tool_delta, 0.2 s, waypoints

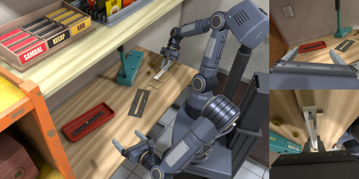R 190 928 1142, -33 82 -46, 82 0 -58, 21. L -33 844 567, -62 13 78, 78 28 57, 110. Base. Camera 998, 0 70 71, 100 0 0

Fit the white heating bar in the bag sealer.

R479472483496500494495 L500500500 B500500500
